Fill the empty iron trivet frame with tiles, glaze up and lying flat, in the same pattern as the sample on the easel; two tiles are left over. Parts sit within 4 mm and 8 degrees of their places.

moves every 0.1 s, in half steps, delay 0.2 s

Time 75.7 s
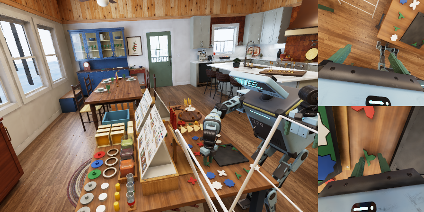C521 R571692472500600500586500552039e610626538 L657616414500600501469499595110e732577400

hold
hold
hold
hold
hold
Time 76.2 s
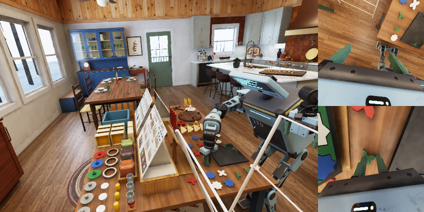C521 R571691472500600500586500552029e610626538 L657616414500600501469499595110e732577400

R500482500
R504462501500496500500
R528452502500470500500
R557456503500442498500
R577472503500424498500
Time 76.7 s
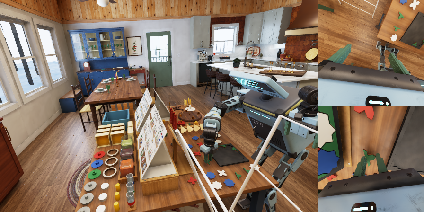C521 R572686472500600500583500555029e609624539 L657616414500600501469499595110e732577400

R587490506500414498500e484472533
R589500504500410498500
R587502504500412498500
R577506503500422498500
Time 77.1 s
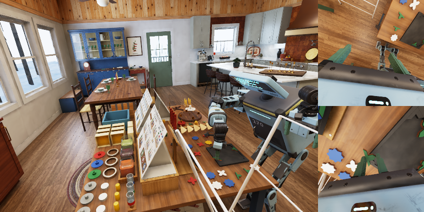C521 R589681473499600500539500592029e605616547 L657616414500600501469499595110e732577400

R563508504500438498500
R536516502500464498500
R514522501500486498500
R504516501
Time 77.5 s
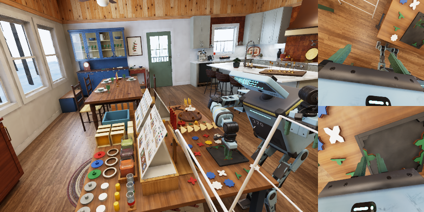C521 R604682473500600500487500599029e604615550 L657616414500600501469499595110e732577400

R500506500
R500500500500500500500
R500500500
hold
hold
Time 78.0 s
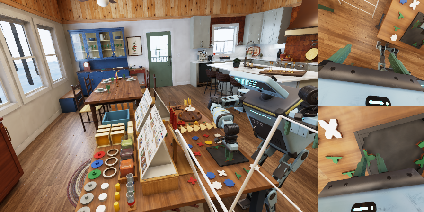C521 R605685473500600500483500599029e603617549 L657616414500600501469499595110e732577400

hold
R500502498
R499504496
R499508496
R500510498
R500514500
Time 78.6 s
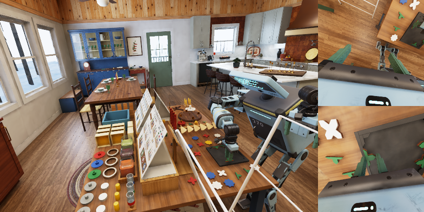C521 R605685473500600500483500599029e604617549 L657616414500600501469499595110e732577400

R500516500
R500512500
hold
hold
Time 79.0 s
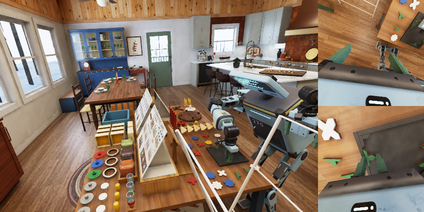C521 R605689473500600500483500599029e604619549 L657616414500600501469499595110e732577400

R502500498
hold
hold
R500500500500500500510
R500500500500500500505
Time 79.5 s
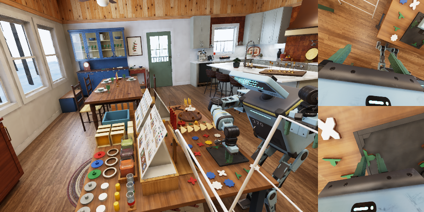C521 R605689473500600500483500599029e604619548 L657616414500600501469499595110e732577400

hold
hold
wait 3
L503504495
L509508486500502500500
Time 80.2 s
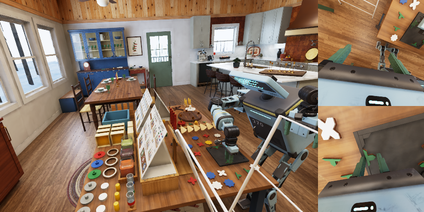C521 R605689473500600500483500599034e604619548 L657616414500600501469499595110e732577400

L516514477502504500500
L519520471502504502500e523530489
Re502494498 L524528467503506503500e529536488
L527536463504510501500e531544482
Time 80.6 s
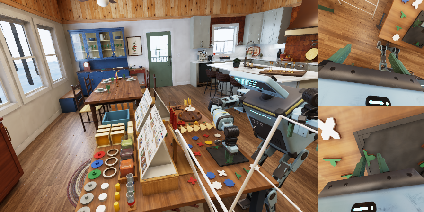C521 R605689473500600500483500599034e604619548 L660618410499600502471498596110e733580398

L527544463504514501500e526554477
L525554465506518501500e524566475
L521564472506520501500e520576474
L513570480506524501500e510576476
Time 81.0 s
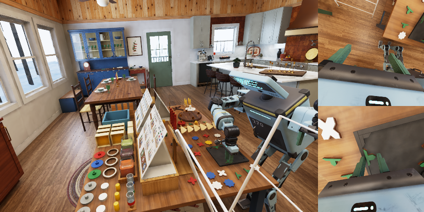C521 R605689473500600500483500599034e604618548 L665627403498600505479495598110e740590394

L504572491506530501500e499576477
L496574501506536501500e489582477
L485574511504540501500e477586476
L475570519504544501500e464580479
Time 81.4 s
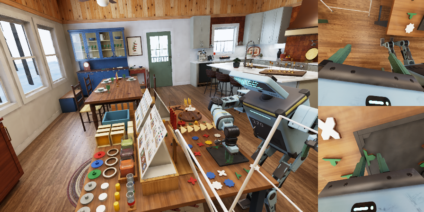C521 R605689473500600500483500599034e604618548 L667642399498599511499489599110e742607389

L469562530502548502500e457574484
Re498500500 L463558537500548502500e445568487
L458548542495548503500e437554490
L455538545493550505500e434544493
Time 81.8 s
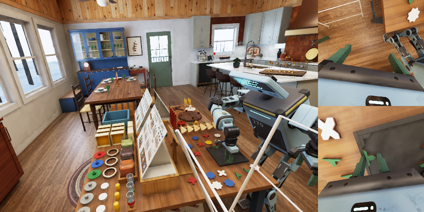C521 R605689473500600500483500599034e604618548 L662657404500599513533487593110e735624384

L457530544493548505500e435536497
L462522541493544503500e441526499
L467516538491538502500e447518500
L470512534491534504500e450512503
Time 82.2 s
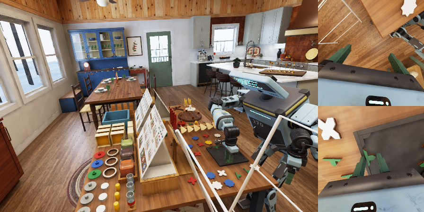C521 R605689473500600500483500599034e604618548 L652665413501600508565493576110e721635383

L475508529493528503500e463506502
L481506522495520503500e466504505
L489502514495514503500e479502503
L496502507e494500501
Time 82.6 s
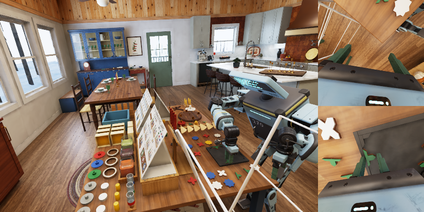C521 R605689473500600500483500599034e604618548 L646667420501600502581498558110e710638383

L498500502500502500500
hold
L500500500
hold
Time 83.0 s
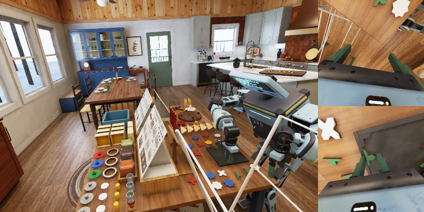C521 R605689473500600500483500599034e604618548 L645667421500600500584500554110e707638384

hold
R502482502 L486506507500506500460e485498501
R504466511 L469512518500516500460e469496503
R509458539 L450518530500526500460e447496508
R515458567 L436524539500534500460e429504516
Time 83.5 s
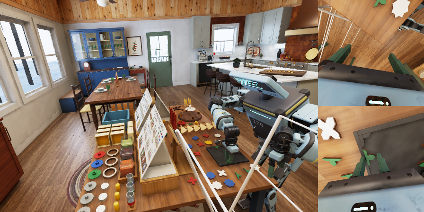C521 R605687473500600500483500599034e604618548 L644668422500600500585500553106e706638384

R521464587 L426530547500540500461e419504522
R523468596 L419532549500542502500e415508530
R525470596 L420530545500542502500e421514533
R525470596 L424530544500540500500e424516538
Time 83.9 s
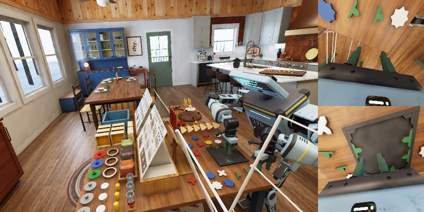C521 R609679486500600499483500599034e600610561 L631673430501600500595499531049e692638387

R525470596 L436526539500534500500e437512535
R525468598 L448520531500528502500
R525468596502500498500 L464514523500520502500
R524470592 L478508514500512502500
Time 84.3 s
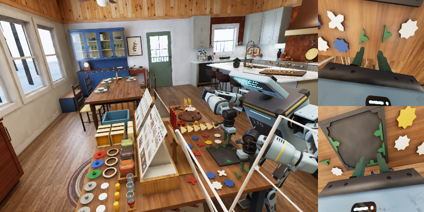C521 R614672506499600499483501599034e598604581 L615679439501600500600499502038e675641395

R520476581 L490504506
R518480566
R512486546e512492544 L500500500500500500500
R508492528e510490529
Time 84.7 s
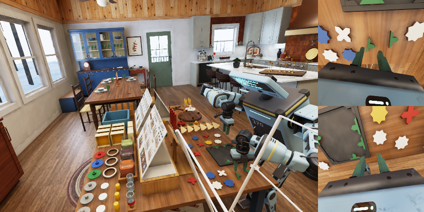C521 R619666526499600500483500599034e600601600 L609681443500600500600500491038e670642398

R505496515
R501498504
hold
hold
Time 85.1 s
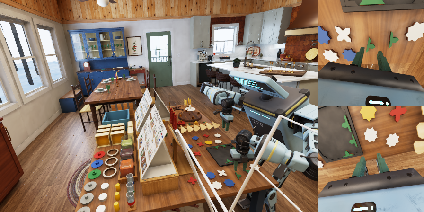C521 R621664533499600500483500599034e602600607 L609681443500600500600500491038e670642398

L500524500
L502546500
L502542500
L500524500
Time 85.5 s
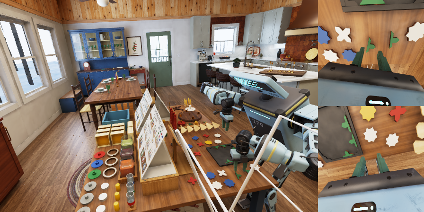C521 R621663533500600500483500599034e602600607 L609683443500600500600500491038e670643398

L500518500500498500500
L500516500
hold
hold
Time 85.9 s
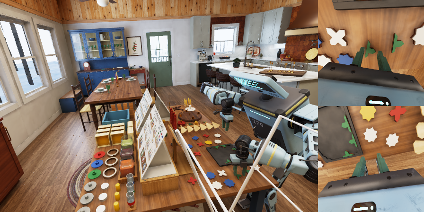C521 R621663533500600500483500599034e602600607 L609690443500600500600500492038e671646398

L500500500500500500488
hold
hold
hold
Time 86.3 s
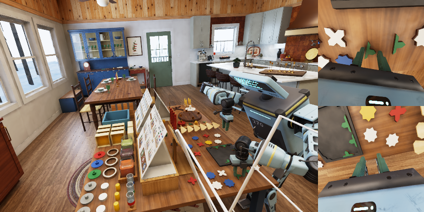C521 R621663533500600500483500599034e602600607 L609691443500600500600500492030e672646398

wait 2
L500480500
L499462506
L487452532500494500500
L471454563500488500500e447478535
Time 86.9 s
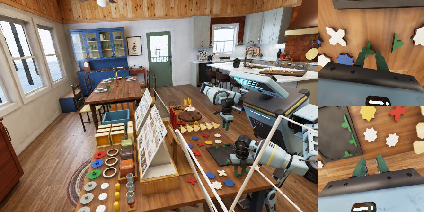C521 R621663533500600500483500599034e602600607 L609689443500600500600500492029e671646398

L460472585500486500500e434468546
L458490595500484500500e431476558
L457498599500482500500e433492569
L457500597500482502500e438498574
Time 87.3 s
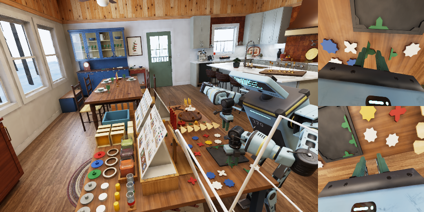C521 R621664533500600500483500599034e602600607 L603681457500600500600500501029e661640405

L462504584500484502500e449500568
L470506569500486500500
L480510545502492500500
L490512524502496502500
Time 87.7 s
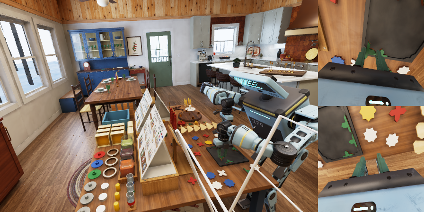C521 R621663533500600500483500599034e602600607 L594681477500600499599500514029e648639421

L496508509
hold
hold
hold
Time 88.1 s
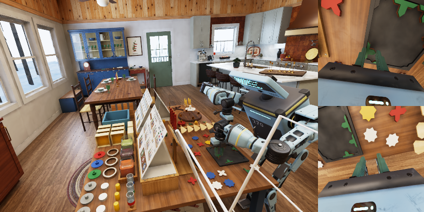C521 R621663533500600500483500599034e602600607 L592683482500600500599500517029e644640426

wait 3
L503508505
L505516507500498498500
L501514506
L495510505
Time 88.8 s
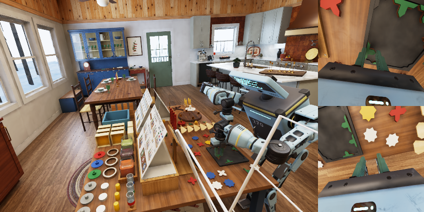C521 R621663533500600500483500599034e602600607 L592684482500600500599500517029e645641426

L495508503
L500510502
L500514500
L500516500
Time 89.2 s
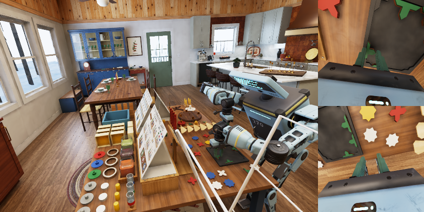C521 R621663533500600500483500599034e602600607 L592687483500600500598500518029e644642428

L500510498
hold
hold
hold
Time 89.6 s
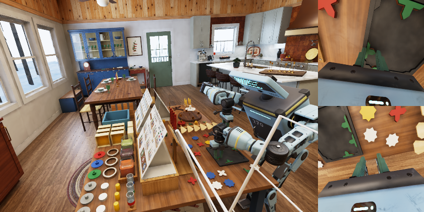C521 R621663533500600500483500599034e602600607 L592689483500600500598500518029e644643428

L500502500500500500505
hold
hold
hold
hold
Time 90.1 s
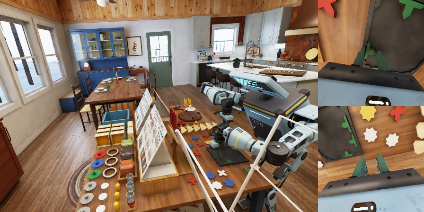C521 R621663533500600500483500599034e602600607 L592689483500600500598500518034e645644427

hold
R494500519 L503480497
R487500540 L513464489500500500505
R483500558 L536466467
R481500563 L564480443500498500500
R484500550 L578492428500496500500e560498415
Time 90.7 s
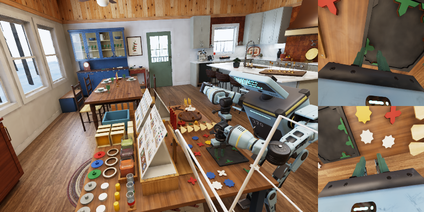C521 R619663539500600500483500599034e603601612 L594685481500600500598500518039e645642426

R491500531 L583498425
R494500515 L583500423500498498500
L583502425500498498500
L572502435500498498500
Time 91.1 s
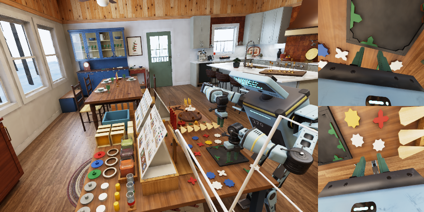C521 R616664549500600500483500599034e607604625 L611683466499600500598501520039e657642409

L560506446
L541510464
R500500500 L523514481500498500500
L508510492
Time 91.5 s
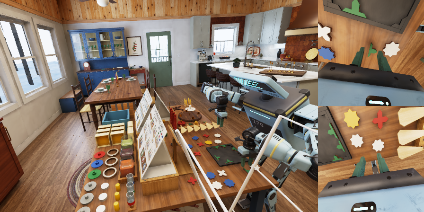C521 R616663549499600500483500599034e608605625 L625684452500600500598500521039e674642396

L502504498
L500500500498500498500
hold
L500500500
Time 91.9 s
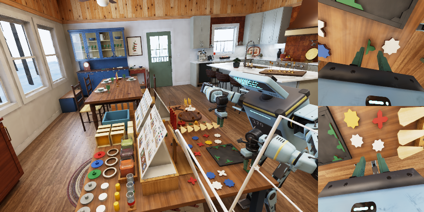C521 R616663549499600500483500599034e608605625 L627685451500600500598500522039e678643394

hold
hold
L500520500
L502536498
L502532498
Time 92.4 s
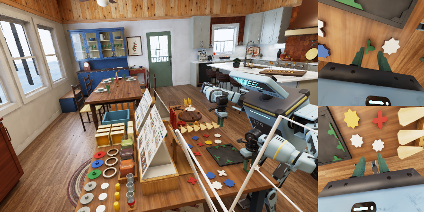C521 R616663549499600500483500599034e608605625 L627685451500600500598500522039e677643394

L500520500
L500510500
hold
hold
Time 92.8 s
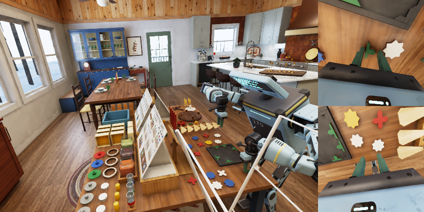C521 R616663549499600500483500599034e608605625 L627692451501600500598500522039e678646394

L500500500500500500487
hold
hold
hold
hold
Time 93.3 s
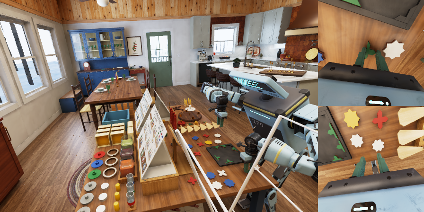C521 R616663549499600500483500599034e608605625 L627692451500600500598500522029e679646394

hold
L500482500
L497462503
L480452524e466476513
L463454547e439476531
L448470566500502500500
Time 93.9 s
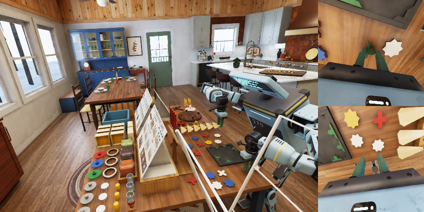C521 R616663549499600500483500599034e608605625 L627688451500600500598500522029e678644394

L437488578
L434498581500502502500e421480566
L436500582500502502500e429472566
L434498581e434484573
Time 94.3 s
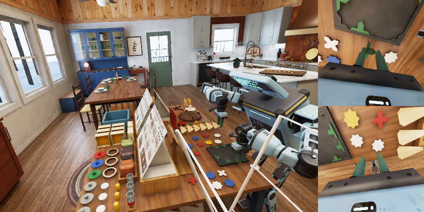C521 R616664549499600500483499599034e608605625 L617681464501600500598499521029e662641404

L436502582502502500500e438494582
L437502580
L437502576500502502500
L446506566500502502500
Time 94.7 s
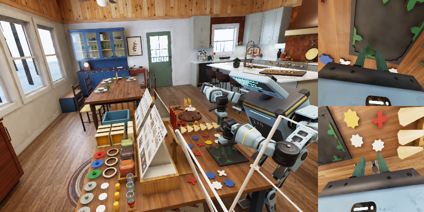C521 R616664549499600500483499599034e608605625 L603681482501600500598499519029e647637421

L457512552
L477520530502502502500
L491522510
L498514500
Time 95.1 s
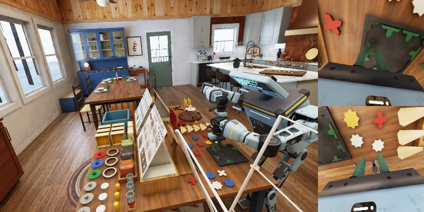C521 R616664549499600500483500599034e608605625 L591682497501600500598499518029e639637437

hold
hold
L500500500
hold
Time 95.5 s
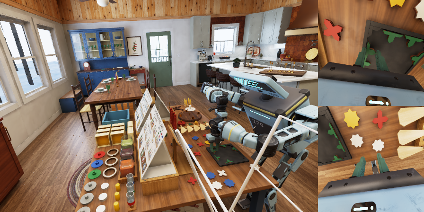C521 R616663549499600500483500599034e608605625 L590685498500600500598500518029e639638439

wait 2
L498504502
L496506501
L498508502
L500510500
L500514500
